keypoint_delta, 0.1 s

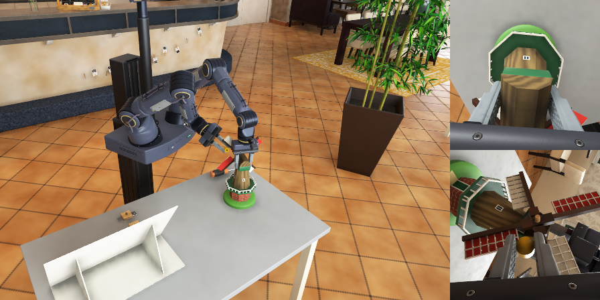R 45 787 1304, 77 44 -46, 55 -82 14, 21. L 125 818 1220, 1 100 0, -97 1 -25, 51. Base. Camera 1018, 3 52 85, 100 -5 0

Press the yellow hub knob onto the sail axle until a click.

R521505505512483502489517497 L500501500509500503490500498 B500500500
